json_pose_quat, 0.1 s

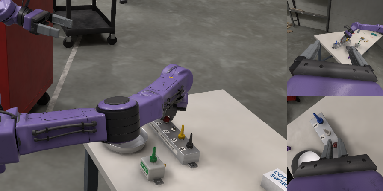R 659 -2 62, 21 48 -85, 92 -40 0, 19. L 427 358 241, 74 -67 -11, -67 -74 0, 94. Camera -23 -1131 819, 41 78 -47, 90 -43 8
{"right": {"position": [0.659, -0.002, 0.062], "rotation": [0.151, -0.805, -0.528, -0.226], "gripper": 0.019}, "left": {"position": [0.427, 0.358, 0.241], "rotation": [0.240, 0.694, -0.267, 0.624], "gripper": 0.094}}

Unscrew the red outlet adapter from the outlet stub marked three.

{"right": {"position": [0.659, -0.002, 0.061], "rotation": [0.187, -0.703, -0.656, -0.202], "gripper": 0.000}}
